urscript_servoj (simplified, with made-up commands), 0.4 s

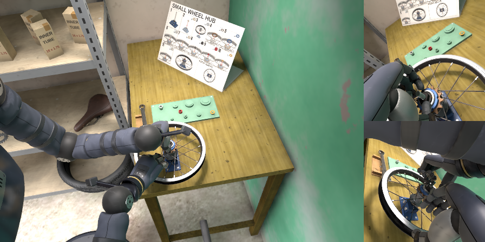R joints 28 11 -68 104 14 -48 20, 405 164 115, 18 29 -94, 50 79 34, 40, tips 15 20 124, 21 75 125, 4 74 126, -12 75 122, -27 77 109. L joints 12 9 -19 108 -29 -115 92, 476 264 110, 15 0 -99, -9 -100 -1, 12, tips 17 -27 106, 17 -66 108, 6 -44 74, -10 -40 66, -22 -39 59. Torso joints 777. Base. Camera 475 -289 897, 6 63 -77, 98 -17 -6
right: servoj([0.4841, 0.1986, -1.1913, 1.8188, 0.2408, -0.8399, 0.3463])
right: rq_move(149)
right: set_thumb([0.015, 0.020, 0.124])
right: set_index([0.021, 0.075, 0.125])
right: set_middle([0.004, 0.074, 0.126])
right: set_ring([-0.012, 0.075, 0.122])
right: set_little([-0.027, 0.077, 0.109])
left: servoj([0.2116, 0.1634, -0.3354, 1.8842, -0.5012, -1.9997, 1.6115])
left: rq_move(222)
left: set_thumb([0.017, -0.027, 0.106])
left: set_index([0.017, -0.066, 0.108])
left: set_middle([0.006, -0.044, 0.074])
left: set_ring([-0.010, -0.040, 0.066])
left: set_little([-0.022, -0.039, 0.059])
set_torso([0.777])
set_base([0.000, 0.000, 0.0000])

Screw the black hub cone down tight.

right: servoj([0.4839, 0.1998, -1.1911, 1.8198, 0.2415, -0.8393, 0.3462])
right: rq_move(148)
right: set_thumb([0.015, 0.019, 0.124])
right: set_middle([0.004, 0.074, 0.125])
right: set_ring([-0.012, 0.074, 0.121])
left: servoj([0.2167, 0.1547, -0.3394, 1.8758, -0.5138, -2.0090, 1.6125])
left: rq_move(230)
left: set_thumb([0.017, -0.030, 0.106])
left: set_index([0.018, -0.063, 0.108])
left: set_little([-0.021, -0.039, 0.059])
